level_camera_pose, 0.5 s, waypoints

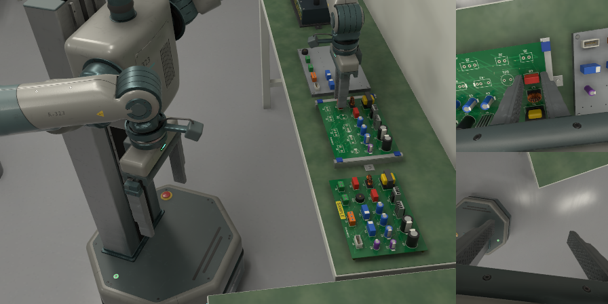R -177 773 683, 0 100 0, -37 0 -93, 128. L 251 989 1237, 0 100 0, -8 0 100, 31. Base. Camera 1039, -5 69 72, 100 7 0
R456693421500600500463500407128 L563747559500600500492500600031 B500500500

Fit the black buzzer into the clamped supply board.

L554741599500600500492500600031
